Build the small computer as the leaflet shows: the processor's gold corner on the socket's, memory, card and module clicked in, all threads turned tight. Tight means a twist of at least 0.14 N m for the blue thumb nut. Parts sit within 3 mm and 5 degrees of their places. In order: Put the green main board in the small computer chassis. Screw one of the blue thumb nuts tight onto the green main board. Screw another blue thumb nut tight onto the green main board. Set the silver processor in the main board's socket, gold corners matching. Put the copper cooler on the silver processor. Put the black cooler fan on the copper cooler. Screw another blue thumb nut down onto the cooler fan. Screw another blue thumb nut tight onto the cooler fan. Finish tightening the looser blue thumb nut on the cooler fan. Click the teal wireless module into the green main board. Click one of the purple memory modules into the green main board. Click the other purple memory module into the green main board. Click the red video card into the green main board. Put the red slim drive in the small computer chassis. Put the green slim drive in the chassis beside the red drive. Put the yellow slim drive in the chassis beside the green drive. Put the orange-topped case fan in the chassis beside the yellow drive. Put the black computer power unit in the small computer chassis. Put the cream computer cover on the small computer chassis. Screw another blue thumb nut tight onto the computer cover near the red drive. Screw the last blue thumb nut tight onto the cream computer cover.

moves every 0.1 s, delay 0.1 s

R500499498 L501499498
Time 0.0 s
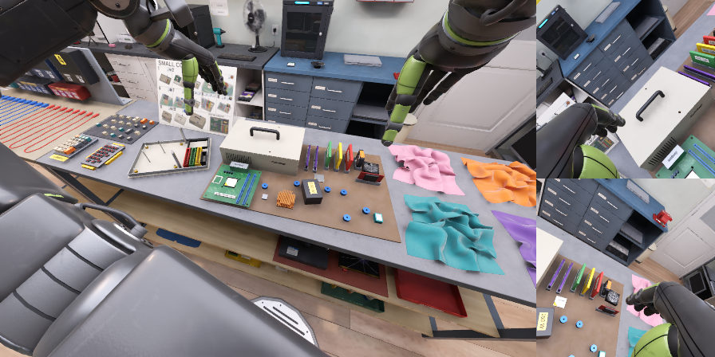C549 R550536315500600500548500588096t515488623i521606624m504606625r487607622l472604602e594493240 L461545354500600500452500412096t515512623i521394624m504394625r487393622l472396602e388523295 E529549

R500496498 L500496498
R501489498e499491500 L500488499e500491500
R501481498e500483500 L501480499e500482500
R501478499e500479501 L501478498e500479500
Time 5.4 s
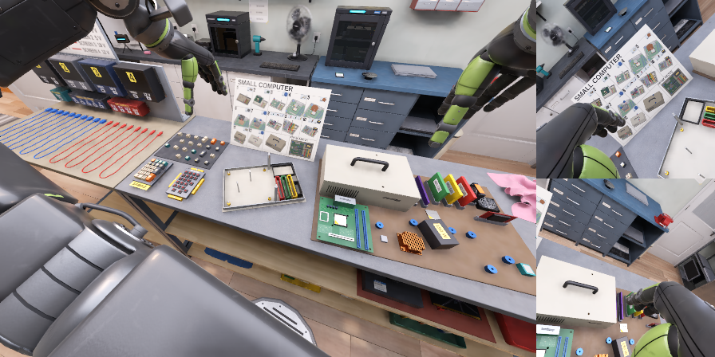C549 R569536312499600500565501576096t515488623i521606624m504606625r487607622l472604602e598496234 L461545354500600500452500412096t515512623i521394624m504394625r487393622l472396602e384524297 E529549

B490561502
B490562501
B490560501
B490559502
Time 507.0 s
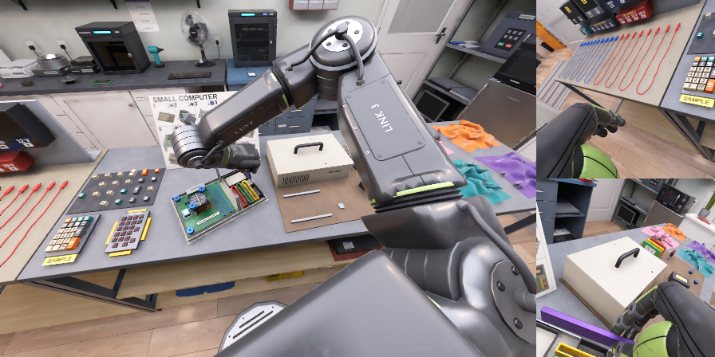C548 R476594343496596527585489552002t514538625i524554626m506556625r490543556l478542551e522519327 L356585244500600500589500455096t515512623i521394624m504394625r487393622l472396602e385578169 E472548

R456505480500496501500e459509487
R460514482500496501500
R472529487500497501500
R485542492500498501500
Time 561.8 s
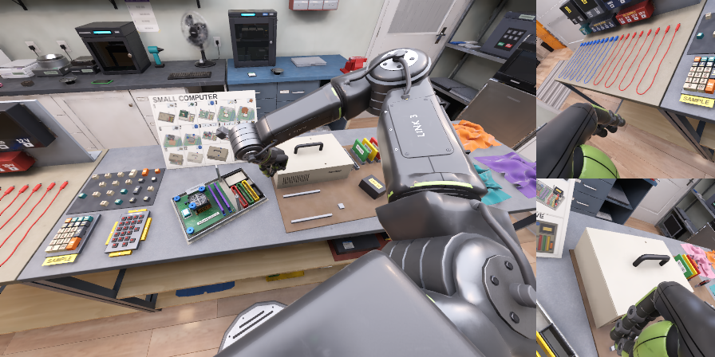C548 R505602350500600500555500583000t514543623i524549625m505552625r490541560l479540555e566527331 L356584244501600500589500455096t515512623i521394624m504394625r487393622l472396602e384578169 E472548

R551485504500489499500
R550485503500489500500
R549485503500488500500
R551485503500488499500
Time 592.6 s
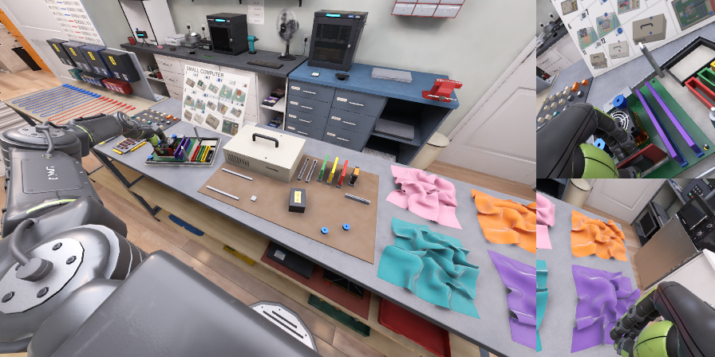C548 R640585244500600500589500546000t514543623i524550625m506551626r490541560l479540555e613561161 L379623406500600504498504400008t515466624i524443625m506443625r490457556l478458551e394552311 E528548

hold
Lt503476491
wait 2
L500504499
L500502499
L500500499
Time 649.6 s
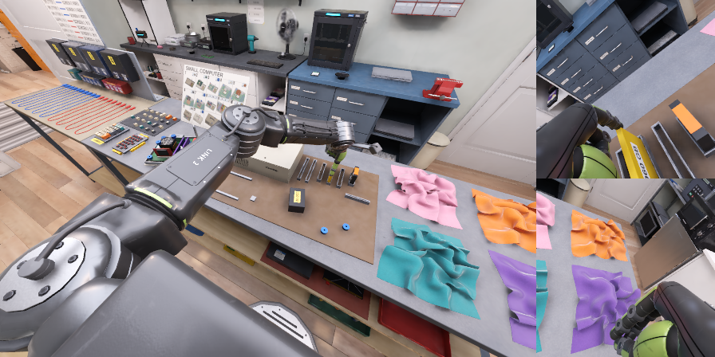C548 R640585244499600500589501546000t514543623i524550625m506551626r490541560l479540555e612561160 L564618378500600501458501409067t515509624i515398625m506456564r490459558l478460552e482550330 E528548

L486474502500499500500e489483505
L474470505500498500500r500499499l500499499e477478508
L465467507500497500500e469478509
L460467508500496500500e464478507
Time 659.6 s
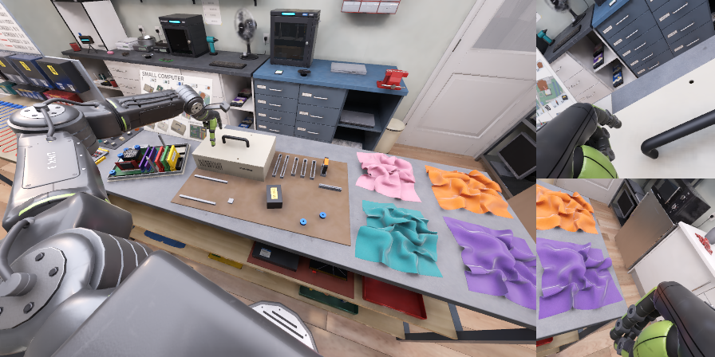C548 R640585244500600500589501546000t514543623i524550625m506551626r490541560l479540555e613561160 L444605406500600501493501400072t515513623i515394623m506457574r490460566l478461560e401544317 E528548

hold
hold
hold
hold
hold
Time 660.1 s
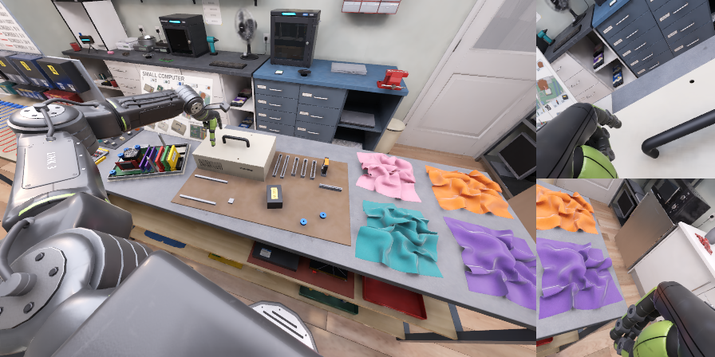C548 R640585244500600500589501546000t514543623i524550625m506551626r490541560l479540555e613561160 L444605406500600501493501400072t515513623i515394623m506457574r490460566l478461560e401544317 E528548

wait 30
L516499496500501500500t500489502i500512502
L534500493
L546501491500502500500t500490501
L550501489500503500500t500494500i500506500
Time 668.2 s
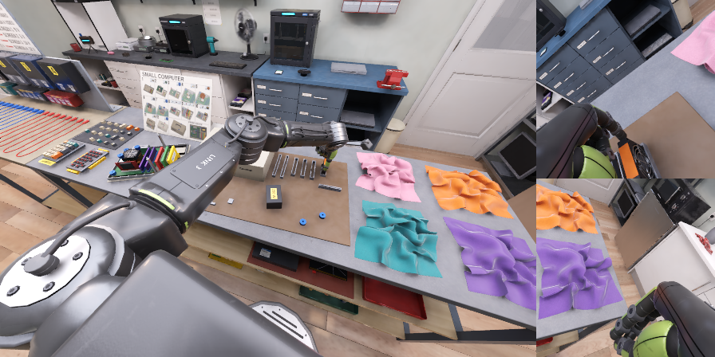C548 R640586244499600500589501546000t514543623i524550625m506551626r490541560l479540555e612561160 L558624386500600500475500403040t515491624i515416625m506457574r490460566l478461560e484556329 E528548

Lt500496500i500505500
hold
Lt501485499i502515499m500500498r500499498l501499498
L498499499t502474496i503525495m500500497r500500497
Lt502471495i503528494m500500497r500500497l501499497
Lt502470494i503530493m500500497r500500497
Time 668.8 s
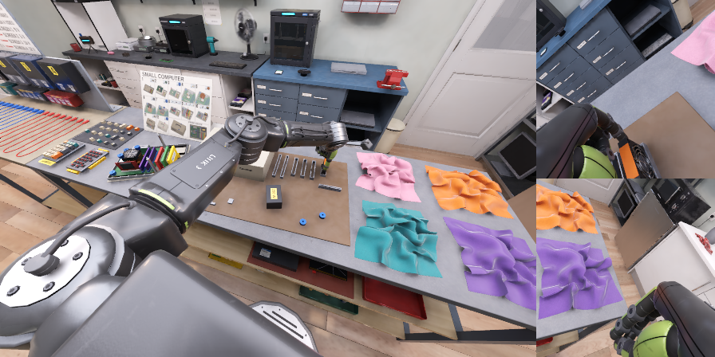C548 R640586244499600500589501546000t514543623i524550625m506551626r490541560l479540555e612561160 L558624386500600500475500403034t515488624i516421625m506457572r490460564l479460558e484556329 E528548

Lm500500497r500500497l501500498
Lm500500497r500500497l500500498
Lm500500497r500500497l500500498
hold
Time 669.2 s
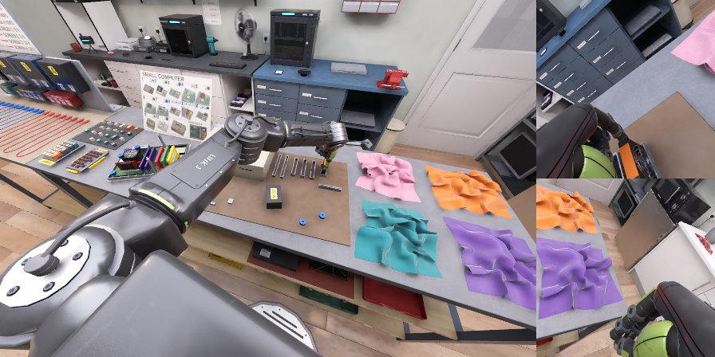C548 R640586244499600500589501546000t514543623i524550625m506551626r490541560l479540555e612561160 L558624386500600500475500403034t515487624i516421625m506457568r490460561l479460555e484556329 E528548

Lm500500497r500499497l500499498
L499495500
L499490500m500500497r500499498l500499498
L498484499
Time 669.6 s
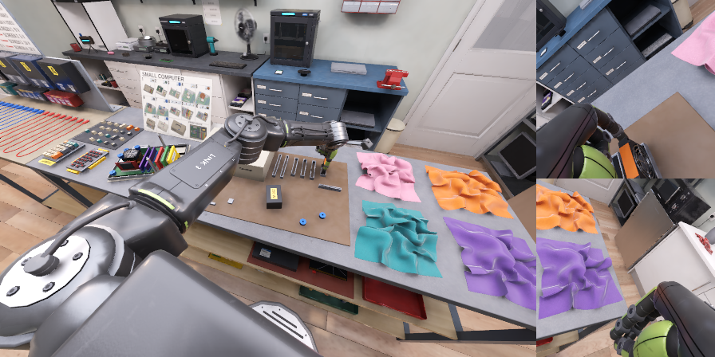C548 R640586244499600500589501546000t514543623i524550625m506551626r490541560l479540555e612561160 L558622386500600500475500403034t515487624i516421625m506456565r490459557l478459553e483555329 E528548

L496480499
L485476500500499500500t503470494m500498499r500499499l500499499e485482507
L471472501500498500500e472477511
L460471502500497500500e460476511
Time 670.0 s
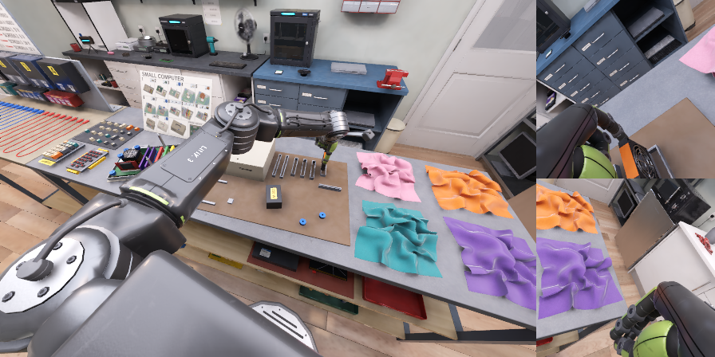C548 R640586244499600500589501546000t514543623i524550625m506551626r490541560l479540555e612561160 L551612386500600500477500403035t515487625i516421625m506455563r490458556l478458551e475547333 E528548

L455472502500497500500
L452473502499497500500
L453473502499497500500
L453473502499497500500
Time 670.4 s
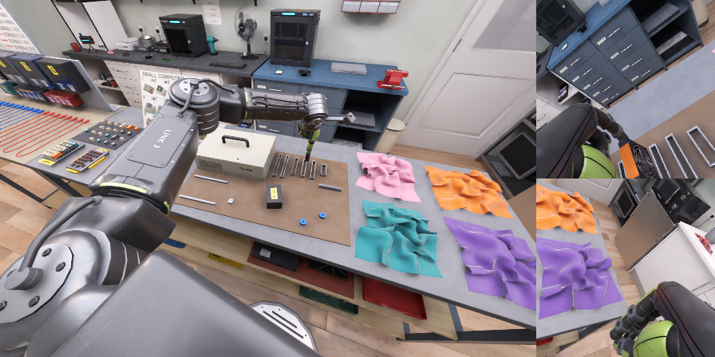C548 R640586244499600500589501546000t514543623i524550625m506551626r490541560l479540555e612561160 L532600387500600501481501402035t516487625i516421625m506455563r490458556l478458551e455539336 E528548

L452474502499496500500e459485497
L451477503500496500500e459485494
L450480503500497501500
L448484503499497501500
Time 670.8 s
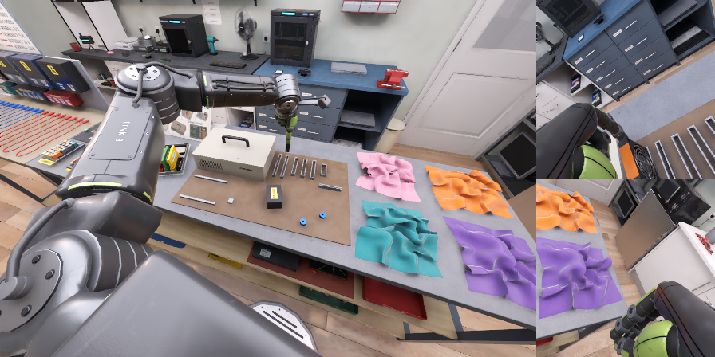C548 R640586244499600500589501546000t514543623i524550625m506551626r490541560l479540555e612561160 L511590388500600501487501401035t516487625i516421625m506455563r490458556l478458551e436533333 E528548

L447490502499496500500
L447495502500496500500
L446498503500496500500
L446499503500496500500e463505483
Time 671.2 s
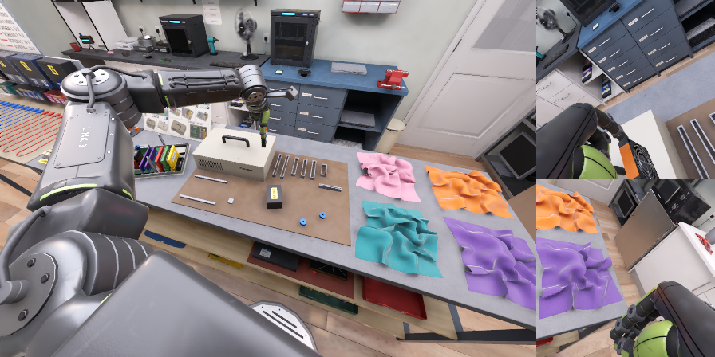C548 R640586244499600500589501546000t514543623i524550625m506551626r490541560l479540555e613561160 L488587389500600500493500400035t516487625i516421625m506455563r490458556l478458551e418535327 E528548

L447499503500496500500e465504481
L447499502500496500500
L447499502500496500500
L447499503500497500500
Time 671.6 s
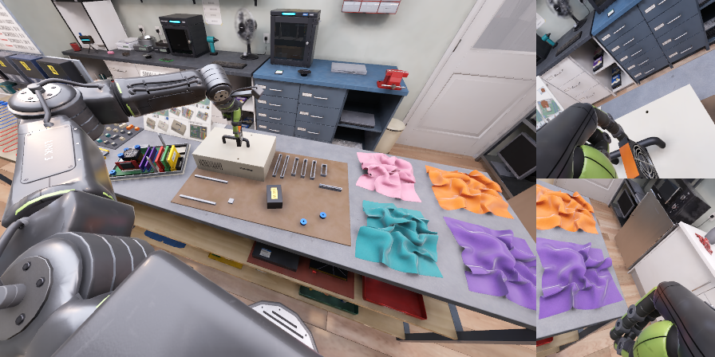C548 R640585244499600500589501546000t514543623i524550625m506551626r490541560l479540555e613561160 L464587391501600501499501400035t516487625i516421625m506455563r490458556l478458551e402538318 E528548

L446499503500497501500
L447499503500496501500
L447499502500496500500
L447499502500496500500
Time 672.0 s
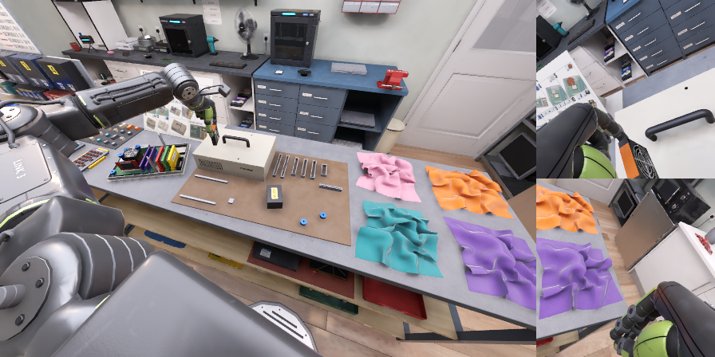C548 R640585244500600500589501546000t514543623i524550625m506551626r490541560l479540555e613561160 L440588392500600501504501400035t516487625i516421625m506455563r490458556l478458551e392544308 E528548

L447499502500496500500t504470494i502529493r499499499
L447499502500496500500
L447499502500496500500
L448500503500496500500
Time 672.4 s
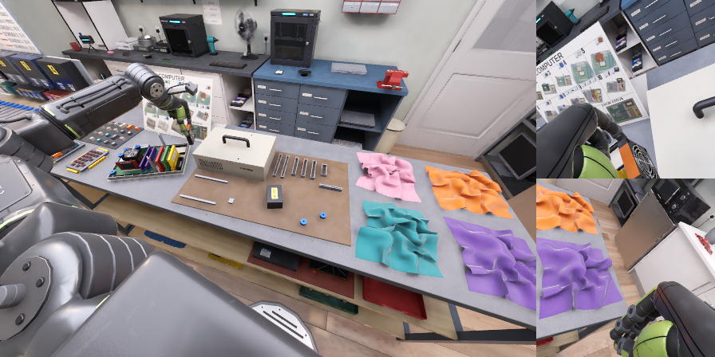C548 R640585244500600500589500546000t514543623i524550625m506551626r490541560l479540555e613561160 L417588393500600501510500401035t518488625i514421625m506455563r489457556l478458551e386548300 E528548

L451505502500496500500
L461520502501497501500t500470493
L473536501501498501500
L486545500
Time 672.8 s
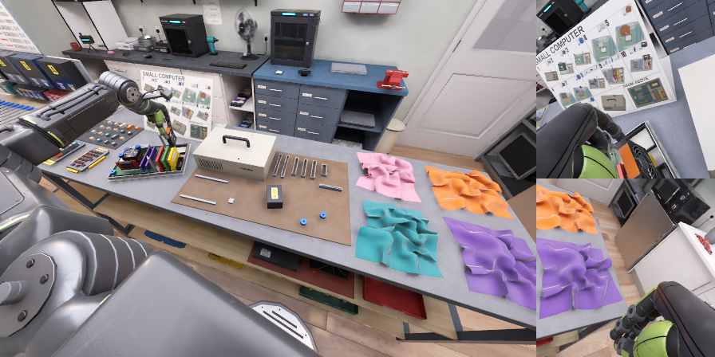C548 R640585244500600500589500546000t514543623i524550625m506551626r490541560l479540555e613561161 L399597394500600501515501401035t518487624i514421625m506455563r489457556l478458551e383550296 E528548

L496547500
L501537499500500500500
L501525499t499470494
L501512499
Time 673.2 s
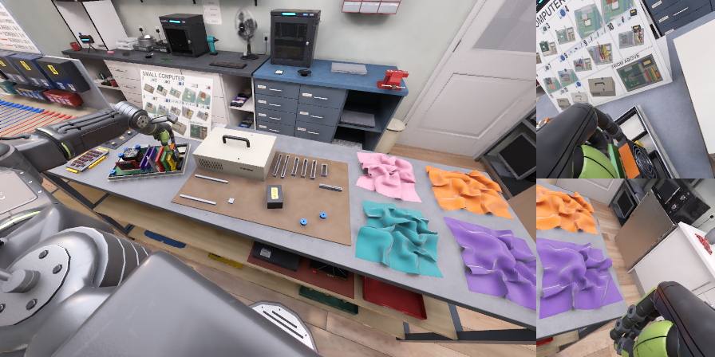C548 R640585244500600500589500546000t514543623i524550625m506551626r490541560l479540555e613561160 L398614394500600500515501401035t517487624i514421625m506455563r489457556l478458551e384550297 E528548

hold
hold
hold
hold
hold
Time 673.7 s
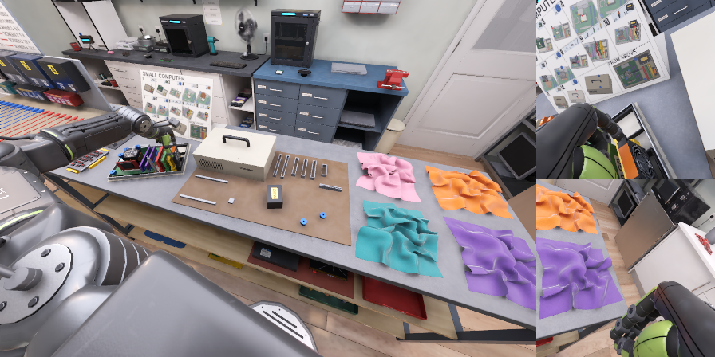C548 R640585244500600500589500546000t514543623i524550625m506551626r490541560l479540555e613561160 L398615394500600501515501401035t515487624i514421625m506455563r489457556l478458551e384550297 E528548

L502499499
hold
hold
hold
L501502500500500499500
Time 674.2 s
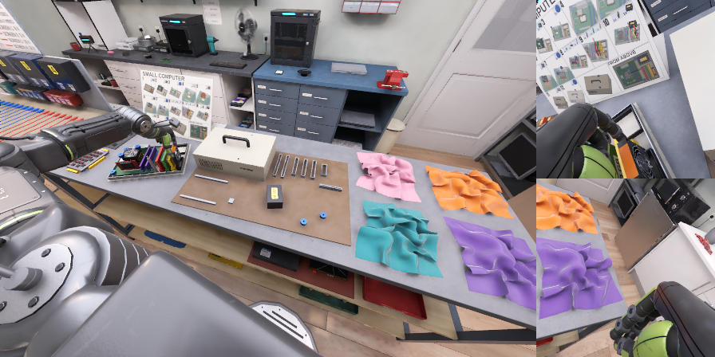C548 R640585244500600500589500546000t514543623i524550625m506551626r490541560l479540555e613561160 L398615394500600501515501401035t515487624i514421625m506455563r489457556l478458551e384550297 E528548

L501505499500501499500
L500506499
L500505499
L501504499
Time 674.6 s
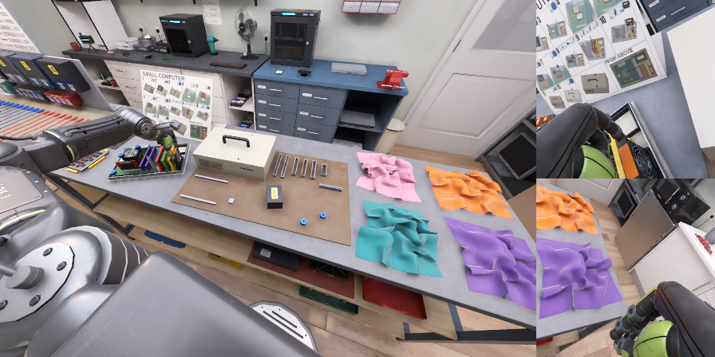C548 R640585244500600500589500546000t514543623i524550625m506551626r490541560l479540555e613561160 L399617394501600501514501401035t515487624i514421625m506455563r489457556l478458551e384550298 E528548

L501502499
hold
L500499500
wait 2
L500506499500500499500
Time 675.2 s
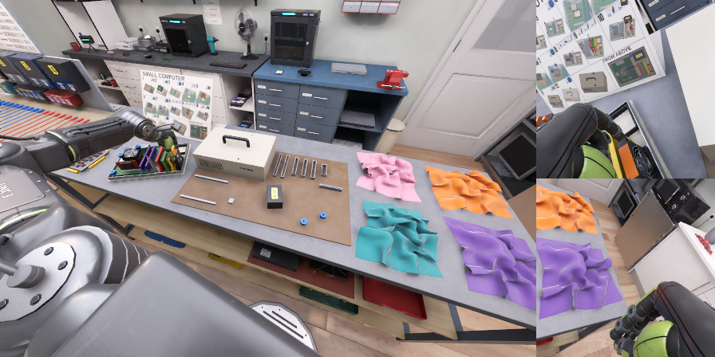C548 R640585244500600500589500546000t514543623i524550625m506551626r490541560l479540555e613561160 L399618394501600501514501401035t515487624i514421625m506455563r489457556l478458551e384550298 E528548

L500512499500501498500
L499511499
L500507499
hold
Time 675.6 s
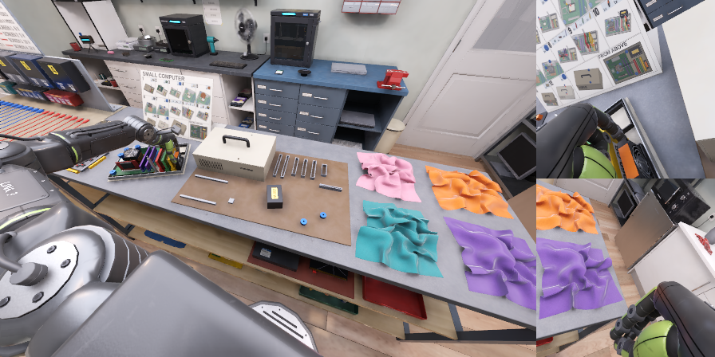C548 R640585244500600500589500546000t514543623i524550625m506551626r490541560l479540555e613561160 L398623394502600501513500401035t515487624i514421625m506455563r489457556l478458551e385551299 E528548

hold
Lt500477496i503523496
Lt500492499i501508499
L500500499t500501500i500499500
Lt500503500i500497500
Lt500505500i500496500
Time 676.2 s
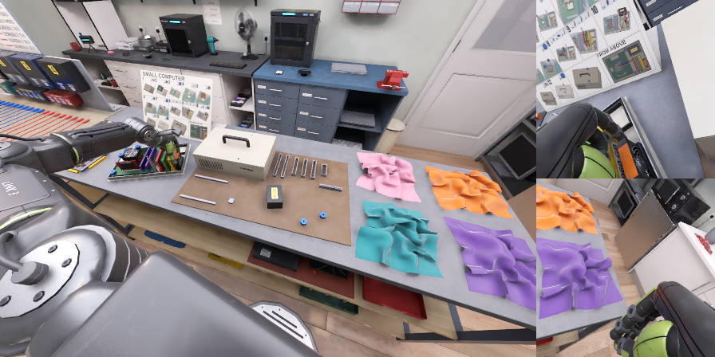C548 R640585244500600500589500546000t514543623i524550625m506551626r490541560l479540555e613561160 L399623394502600501513500401037t515489624i514419625m506455563r489457556l478458551e385551299 E528548

Lt500508500i500492500m500501505r500502504l501502503
Lt500505500i501494500m500502507r500501504l501503504
Lt500502500i501497500m500502507r500502507l500501503
Lt500499500m500500506l501502503
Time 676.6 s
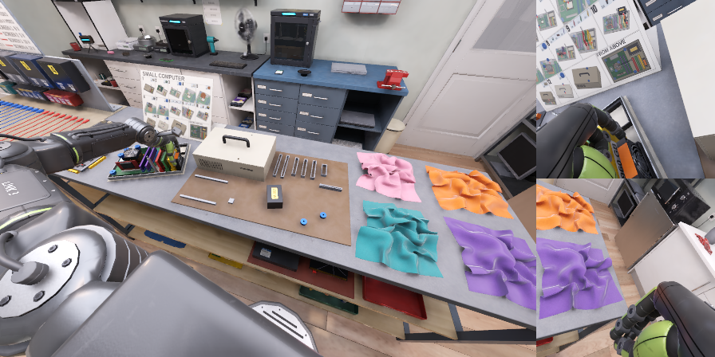C548 R640585244500600500589500546000t514543623i524550625m506551626r490541560l479540555e613561160 L398624394502600500513500401047t515496624i514411625m506456568r490459559l478460554e385551299 E528548

Li500501500m500500504r500500504l501502503
L500496499m500500503r500500502l501501503
L502485498500501500500r500500502
L505474497500504500500m500500501r500500502l500500501
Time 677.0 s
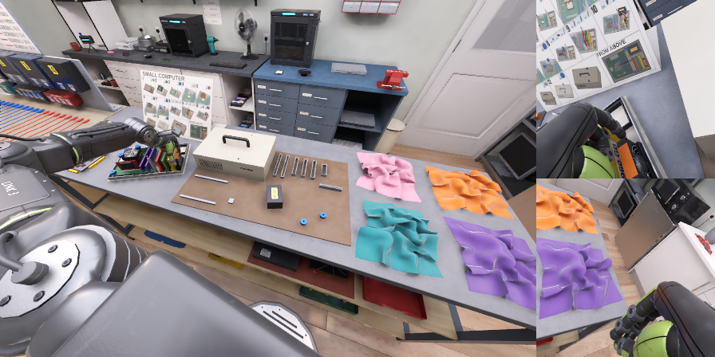C548 R640585244500600500589500546000t514543623i524550625m506551626r490541560l479540555e613561160 L398622394502600500513500401045t515495624i515412625m506457573r490460564l479462558e384550298 E528548

L512474494500510500500l500500501
L516481492500514500500l500500501
L512490494500510500500
hold
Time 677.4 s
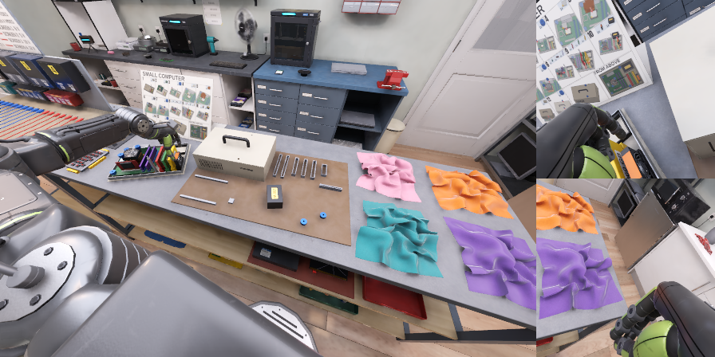C548 R640585244500600500589500546000t514543623i524550625m506551626r490541560l479540555e613561161 L404613392502600500498500400045t515495624i515412625m506457574r490460566l478461559e383550295 E528548

hold
hold
hold
hold
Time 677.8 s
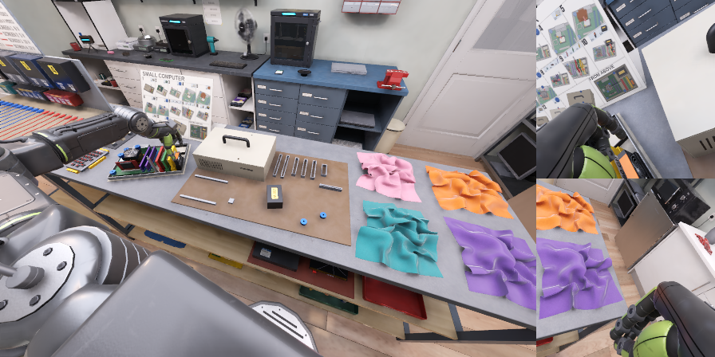C548 R640585244500600500589500546000t514543623i524550625m506551626r490541560l479540555e613561160 L404613391502600500497500400045t515495624i515412625m506457574r490459566l478461559e383550295 E528548

hold
L500500499
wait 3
Li501499500m500500501
Lt500504501i502494501m500499512
Lt500510500i505490501m499490532
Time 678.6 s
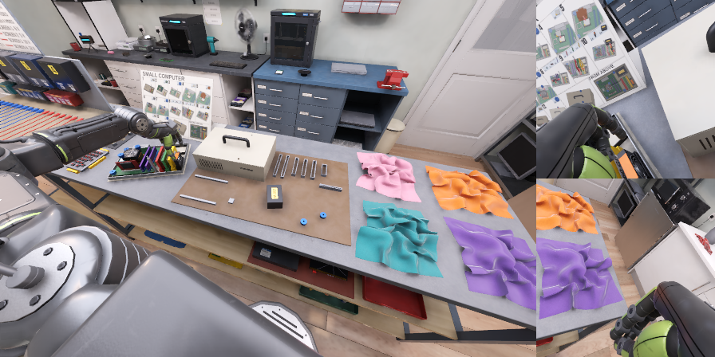C548 R640585244500600500589500546000t514543623i524550625m506551626r490541560l479540555e613561160 L404613391502600500497500400047t515496625i516410626m506457577r490459566l478461559e383550295 E528548

Lt500515499i506489500m499462546
Lt500513498i506489498m501441536
Li504492498m501456518
Lm501475502
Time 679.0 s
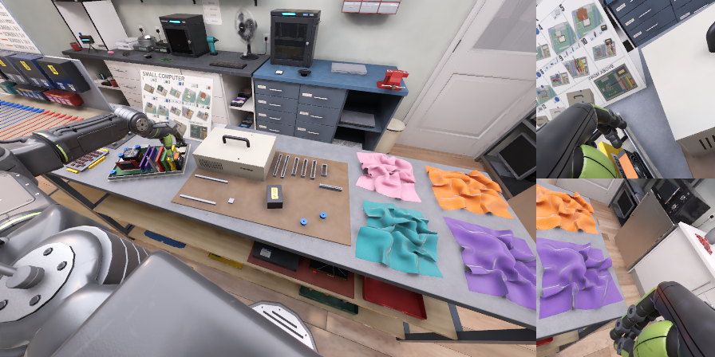C548 R640585244500600500589500546000t514543623i524550625m506551626r490541560l479540555e613561160 L404613391502600500497500400096t515511623i523396625m506405626r490459566l478461559e383550295 E528548

Lm500489500
Lm500493499
hold
hold
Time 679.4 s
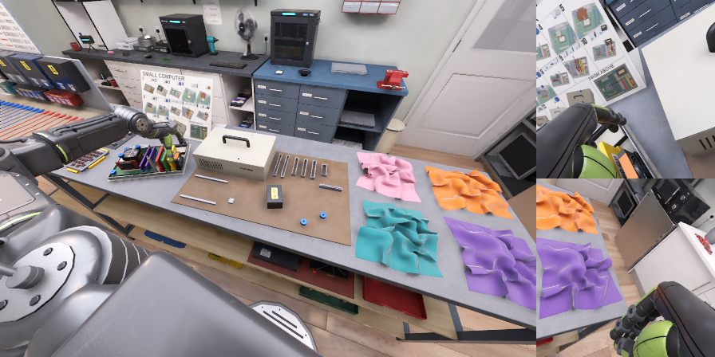C548 R640585244500600500589500546000t514543623i524550625m506551626r490541560l479540555e613561160 L404613391502600500497500400096t515512623i523394624m506394625r490459566l478461559e383550295 E528548

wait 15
L507495497500506500500t500497501i500504501m500504500
L514491494501512500500
L518488491501516500500
L520487490500518500500
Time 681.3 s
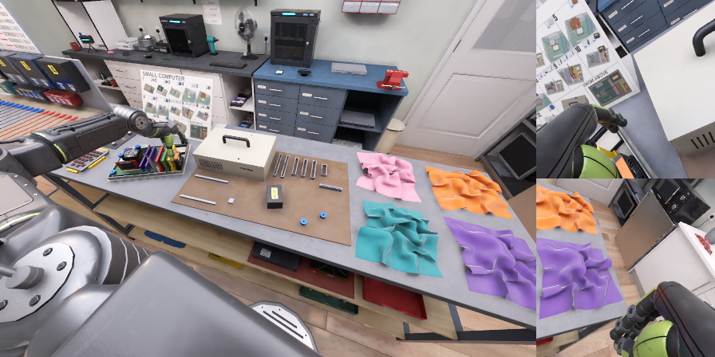C548 R640585244500600500589500546000t514543623i524550625m506551626r490541560l479540555e613561160 L408611390502600501485501401096t514510624i523398625m506397625r490459566l478461559e382550293 E528548

L520486490500518500500
L521487490500518500500
L520487491500518500500
L521488491501518500500
